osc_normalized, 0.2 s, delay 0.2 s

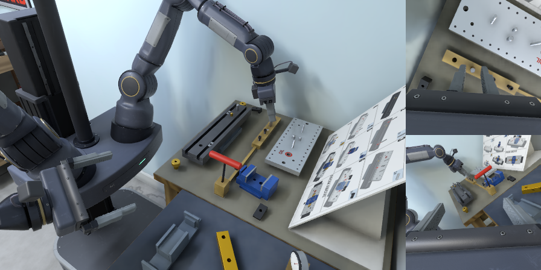R 395 -207 150, 34 93 -17, 83 -38 -40, 110. L 524 335 62, 31 12 -94, 36 -93 0, 28. Base. Camera 729 -433 547, -42 68 -60, 84 54 2

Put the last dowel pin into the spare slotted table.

[0.000, 0.000, 0.000, 0.000, 0.000, 0.000, -1.00, -0.002, -0.002, -0.058, 0.000, 0.000, 0.000, 0.50, 0.000, 0.000, 0.000]
